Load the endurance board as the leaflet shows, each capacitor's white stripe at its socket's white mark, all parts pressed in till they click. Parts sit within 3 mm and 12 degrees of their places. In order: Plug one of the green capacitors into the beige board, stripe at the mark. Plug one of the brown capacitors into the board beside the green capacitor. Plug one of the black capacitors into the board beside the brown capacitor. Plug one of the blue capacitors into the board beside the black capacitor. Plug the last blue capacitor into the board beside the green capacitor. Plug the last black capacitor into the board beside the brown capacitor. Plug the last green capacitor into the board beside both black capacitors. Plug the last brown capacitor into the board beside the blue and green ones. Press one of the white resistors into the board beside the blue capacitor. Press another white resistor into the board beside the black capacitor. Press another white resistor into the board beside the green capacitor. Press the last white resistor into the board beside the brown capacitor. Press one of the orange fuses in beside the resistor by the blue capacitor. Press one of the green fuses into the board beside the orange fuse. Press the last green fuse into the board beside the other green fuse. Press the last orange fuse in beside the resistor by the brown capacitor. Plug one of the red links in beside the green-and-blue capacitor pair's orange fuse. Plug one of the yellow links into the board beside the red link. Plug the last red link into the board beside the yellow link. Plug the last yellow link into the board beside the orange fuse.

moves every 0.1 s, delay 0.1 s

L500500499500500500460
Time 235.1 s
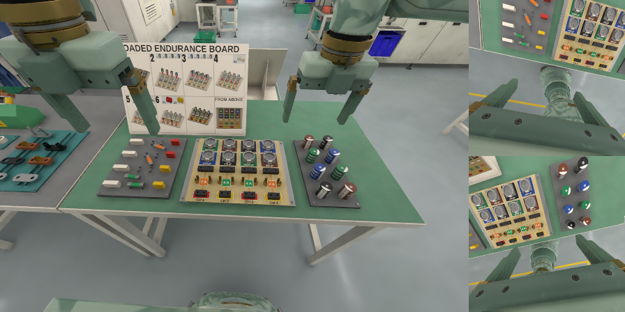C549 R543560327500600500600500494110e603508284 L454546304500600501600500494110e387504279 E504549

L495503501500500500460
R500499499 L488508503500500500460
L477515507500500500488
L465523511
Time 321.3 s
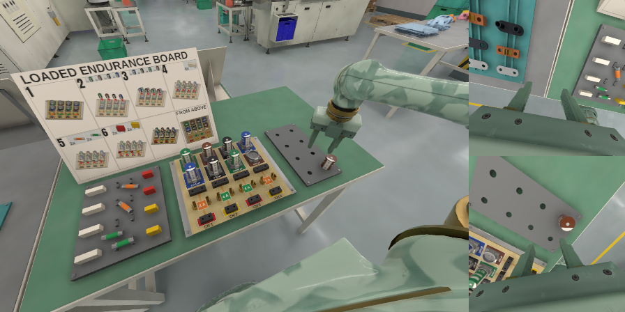C550 R572602342499600500591501458049e626539290 L368584268500600501592500539058e368534195 E477550

R523516499500516499500
R509513499500513500500
R502508500500507500500
R500504500
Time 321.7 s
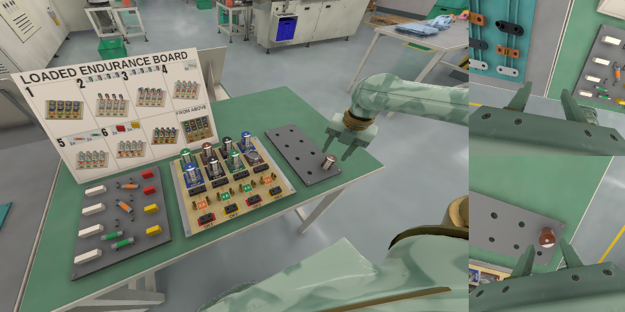C550 R581608342499600500580500440049e627538287 L368584268500600500592500539058e368534195 E477550

hold
hold
hold
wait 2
R501504500
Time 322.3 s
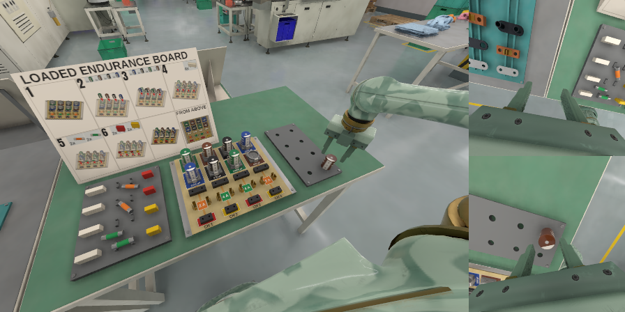C550 R581609342499600500580500440049e627538287 L368584268500600500592500539058e368534195 E477550

R502509501
R502516501
R500519500
R500517500
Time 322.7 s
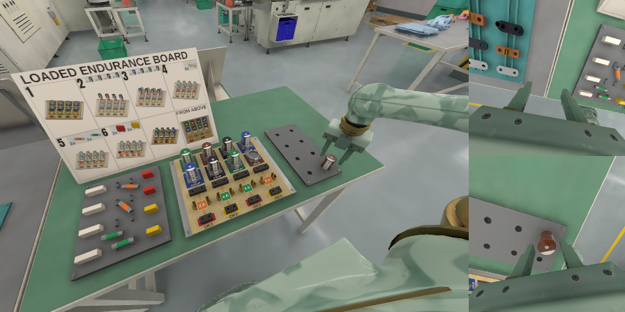C550 R581615342499600500580500440049e627539288 L368584268500600500592500539058e368534195 E477550

R500512499
R500507499500500500500
hold
hold
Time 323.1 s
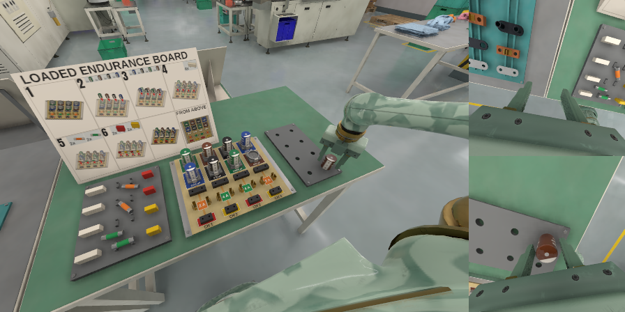C550 R581619342499600499580500440049e626540289 L368584268500600500592500539058e368534195 E477550

R500500500500500500460
R500500500500500500460
R500500500500500500466
hold
R500499500
R500495500
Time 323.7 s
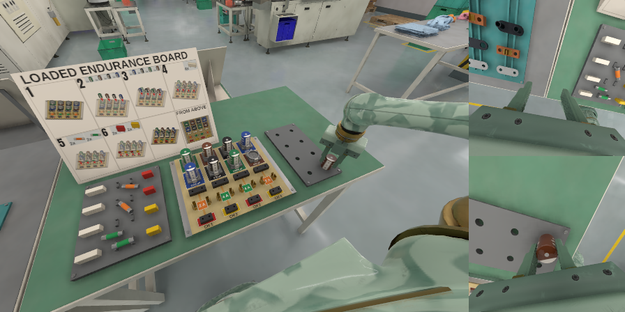C550 R581619342499600499580500440034e626540289 L368584268500600500592500539058e368534195 E477550

R500490500500499500500
R499483499500495500500
R496477500500491500500
R483475502500487500500
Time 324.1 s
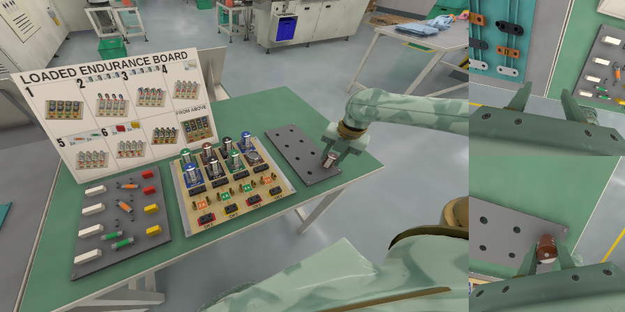C550 R581613342499600500583500444034e627539288 L368584268500600500592500539058e368534195 E477550

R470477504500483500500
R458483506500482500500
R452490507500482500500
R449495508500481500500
